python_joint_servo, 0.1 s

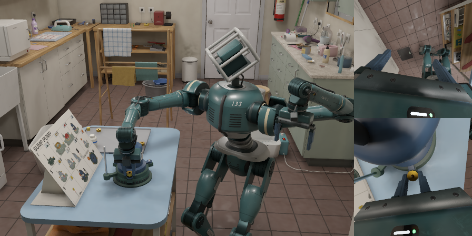R joints 93 24 -94 59 -86 101 -1, 563 -212 81, -18 -12 -98, -57 82 0, 27. L joints 168 70 -135 103 119 -115 29, 331 402 319, 0 0 -100, 0 -100 0, 110. Torso joints 325. Base. Camera 1560 784 924, -74 -55 -39, -59 80 0
right.servo_j([1.615, 0.426, -1.646, 1.027, -1.508, 1.759, -0.014])
right.gripper.move(0.027)
left.servo_j([2.936, 1.227, -2.363, 1.790, 2.070, -2.005, 0.502])
left.gripper.move(0.110)
torso.move(0.325)
base.move(0.000, 0.000, 0.000)

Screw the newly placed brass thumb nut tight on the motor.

right.servo_j([1.599, 0.445, -1.613, 0.983, -1.450, 1.752, 0.430])
right.gripper.move(0.017)
